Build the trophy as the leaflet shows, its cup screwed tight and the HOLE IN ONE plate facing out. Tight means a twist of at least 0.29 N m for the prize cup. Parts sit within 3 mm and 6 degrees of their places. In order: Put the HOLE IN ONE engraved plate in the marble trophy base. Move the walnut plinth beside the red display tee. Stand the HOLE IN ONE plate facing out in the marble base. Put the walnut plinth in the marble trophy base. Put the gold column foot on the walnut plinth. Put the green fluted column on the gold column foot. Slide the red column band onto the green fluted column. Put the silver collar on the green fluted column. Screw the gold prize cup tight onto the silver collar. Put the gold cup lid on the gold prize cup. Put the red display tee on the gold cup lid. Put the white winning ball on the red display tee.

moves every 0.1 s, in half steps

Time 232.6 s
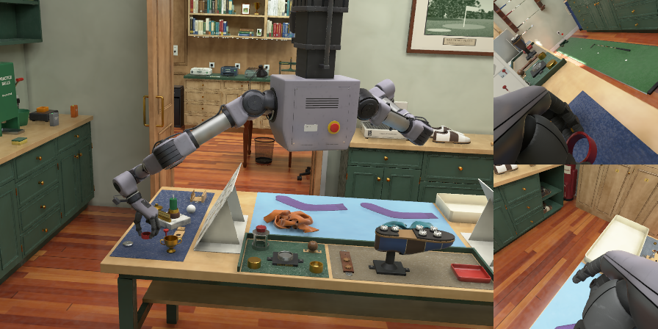C516 R672622863467588534594530514063t515493624i525599626m505544574r489540566l473538559e685609771 L407707719499600499403499526033t515479624i522431625m505431626r488459557l473462553e434617683

L523436600501470497500
L525450605501468497500
L525458610502466499500r500499499l500499499
L524460612502466499500
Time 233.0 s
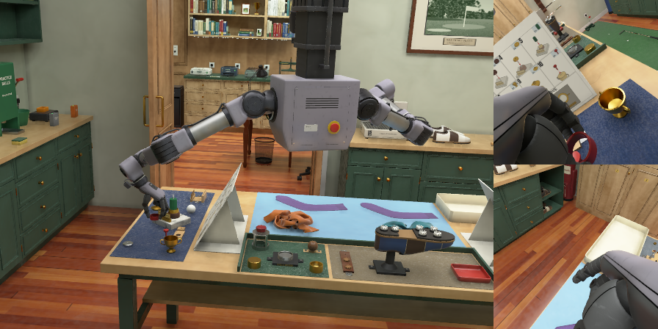C516 R672622863467588534594530514063t515493624i525599626m505544574r489540566l473538559e685609771 L412697741500600499400500503033t515479624i522431625m505431626r488458556l472461551e431614687

L524460612502466499500
L524462612500466500500
L524464612500464500500
L525466610502468499500
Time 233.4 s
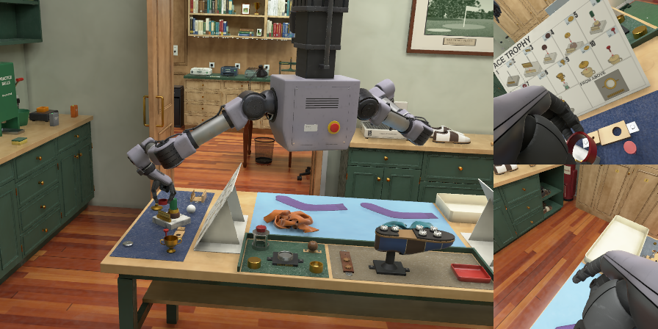C516 R672622863467588534594530514063t515493624i525599626m505544574r489540566l473538559e685609771 L417689764500600499402500478033t515479624i522431625m505431626r488458556l472460551e433620696

L526468612502470499500
L523474611501474502500
L522484609501476502500
L519504584502484499500
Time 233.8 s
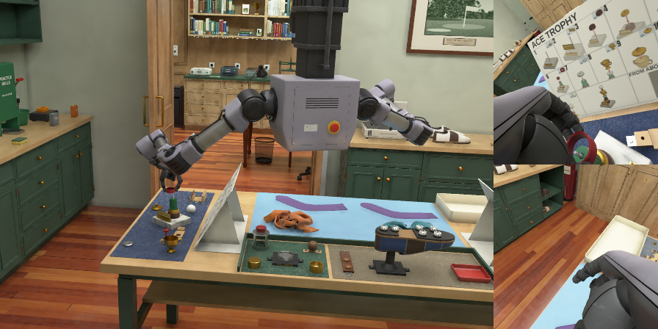C516 R672622863467588534594530514063t515493624i525599626m505544574r489540566l473538559e685609771 L421684785500600499407500462033t515479624i522431625m505431626r488458556l472460551e439630711

L512520554502492499500
L506518522
L501508506
hold
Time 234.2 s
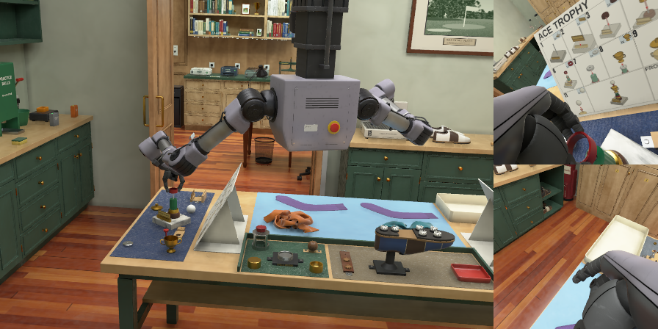C516 R672622863467588534594530514063t515493624i525599626m505544574r489540566l473538559e685609771 L423687792501600500409500459033t515479624i522431625m505431626r488457556l472460551e443634718

L500500500
hold
hold
L499508498
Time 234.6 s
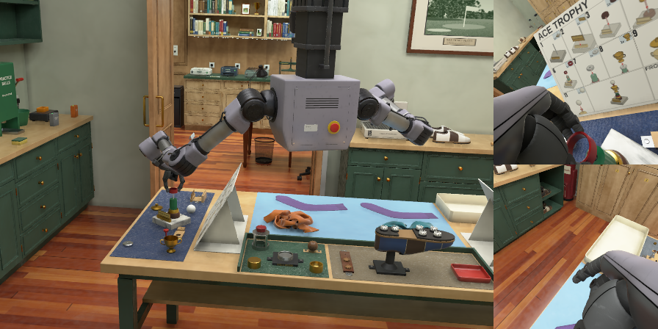C516 R672622863467588534594530514063t515493624i525599626m505544574r489540566l473538559e685609771 L423687792500600500409500459033t515479624i522431625m505431626r488457556l472460551e443634718

L499516498
L502522499499500503500
L503520501
L502520499
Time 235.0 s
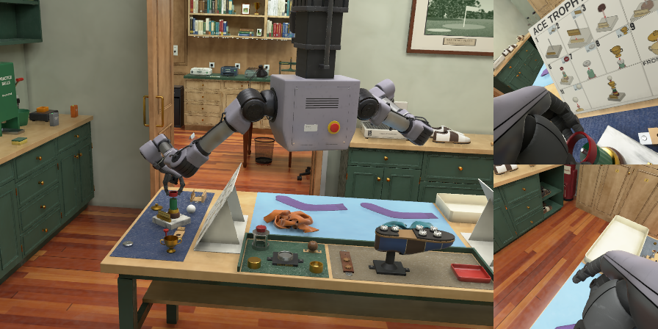C516 R672622863467588534594530514063t515493624i525599626m505544574r489540566l473538559e685609771 L423692792499600499409499459033t515479624i522431625m505431626r488457556l472460551e444636719

L502520499
L500520500
L500522500
L500532500
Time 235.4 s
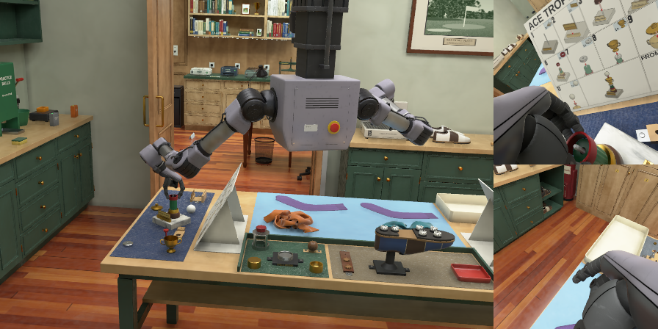C516 R672622863467588534594530514063t515493624i525599626m505544574r489540566l473538559e685609771 L423696792499600500409499459033t515479624i522431625m505431626r488457556l472460551e446637720

L500544500
L500548500
L501542502
L500532500
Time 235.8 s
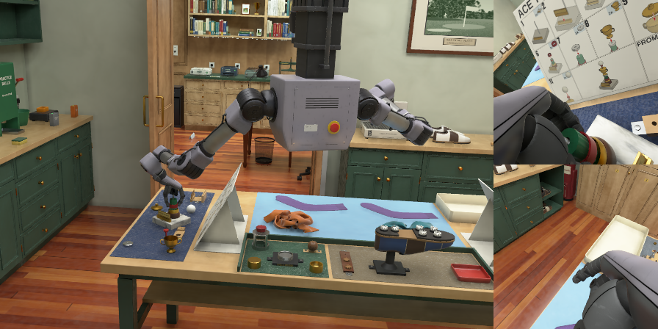C516 R672622863467588534594530514063t515493624i525599626m505544574r489540566l473538559e685609771 L423706792499600499409499459033t515479624i522431625m505431626r488457556l472460551e449639725

L500518500
hold
hold
hold
Lt501486497i499507498m500507497
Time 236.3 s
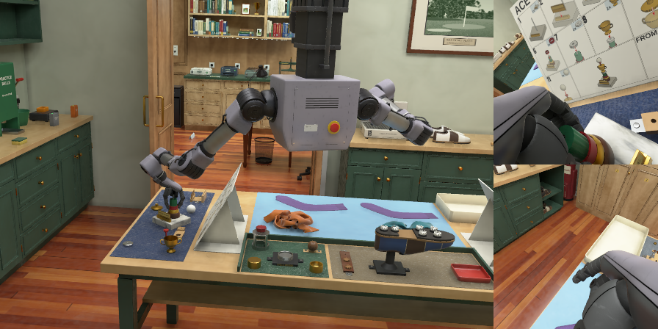C516 R672622863467588534594530514063t515493624i525599626m505544574r489540566l473538559e685609771 L423707792499600500409499459033t515479624i522431625m505431626r488457556l472460551e450639726

Lt500495499i500502499m500503499
L500500500t500501500i500499500m500499500
hold
Li500499500m500499500
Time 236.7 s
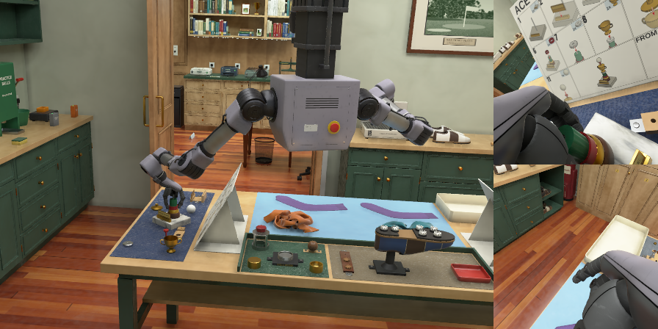C516 R672622863467588534594530514063t515493624i525599626m505544574r489540566l473538559e685609771 L423707792499600500409499459037t514482625i523429625m505429626r488457556l472460551e450639726

Lt500501500i500499500m500499500
Lt500503500i500497500m500497500
Lt500506500i501492500m500491500r500501503l500501502
Lt501508500i501490500m500489500r500502506l500501504
Lt501507500i501490500m500490500r500503507l500501504
Lt500503500r500501506l500501505
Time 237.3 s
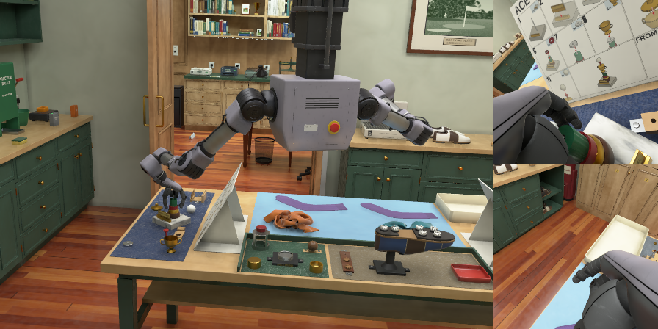C516 R672622863467588534594530514063t515493624i525599626m505544574r489540566l473538559e685609771 L423707792499600500409499459055t515489625i524419625m505419626r489460561l473461554e450639726

Lr500500504l500501504
Ll500501504
Lr500500502
L500498500
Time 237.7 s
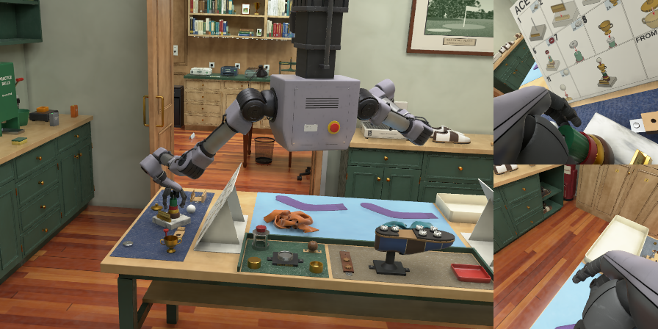C516 R672622863467588534594530514063t515493624i525599626m505544574r489540566l473538559e685609771 L423707792499600500409499459058t515490625i524416625m505416626r489460566l473462559e450639726

L500496500
L500490500
L500468500
L499442498
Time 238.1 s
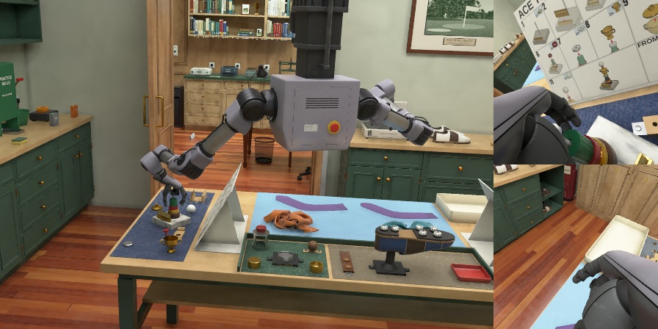C516 R672622863467588534594530514063t515493624i525599626m505544574r489540566l473538559e685609771 L423702792499600500409499459058t515490625i524416625m505416626r489460566l473462560e449639724

L496414497
L492402488500498500500
L473430457499486498500
L453474425501472497500
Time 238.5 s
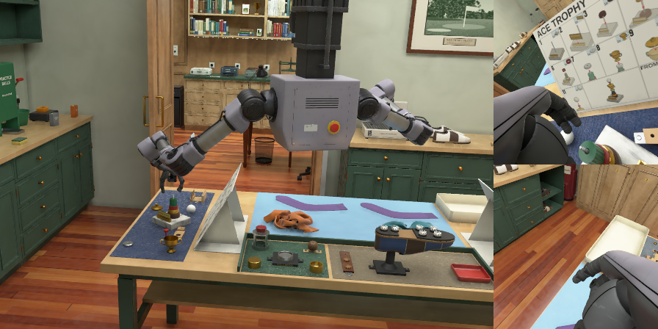C516 R672622863467588534594530514063t515493624i525599626m505544574r489540566l473538559e685609771 L420687786499600499412498453059t515490625i524416625m505416626r489460566l473462560e441632713

L443516403501460497500
L441536402501454497500
L441548404501450497500
L440548406500448500500
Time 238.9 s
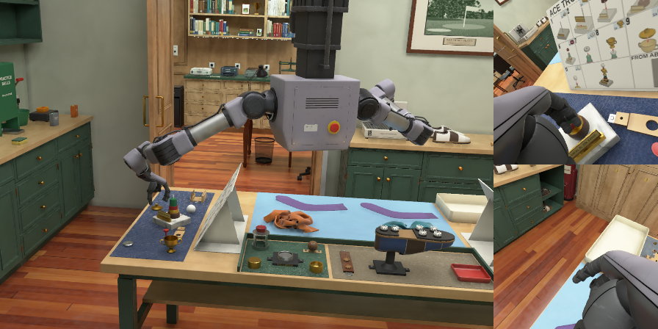C516 R672622863467588534594530514063t515493624i525599626m505544574r489540566l473538559e685609771 L408694766500600499432500427059t515490625i524416625m505416626r489460566l473462560e431616691

L439548403501444502500
L439548403501444502500
L441548404500448500500
L442550406500450500500
